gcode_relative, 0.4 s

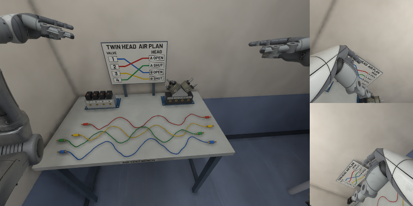R 482 -418 1378, 48 87 -8, 86 -49 -13, 60, tips 10 -2 134, 16 102 136, 7 47 80, -11 44 71. L 652 179 1413, 29 -92 -27, -96 -29 -4, 60, tips 10 2 134, 17 -101 135, 7 -47 80, -10 -43 71. Base. Camera 138 -17 1483, 76 -14 -64, -18 -98 0

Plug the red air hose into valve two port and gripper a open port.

T1 G91 G1 X3.0 Y10.2 Z-9.5 A24.6 B2.6 C12.2 S38.3
T1 M100 (thumb) 2.0 13.2 0.3
T1 M100 (index) 0.1 -12.2 0.3
T2 G91 G1 X19.0 Y13.1 Z-40.4 A5.1 B-13.2 C-1.3 S37.3
T2 M100 (thumb) 2.0 -12.5 0.1
T2 M100 (index) 0.1 13.7 0.0
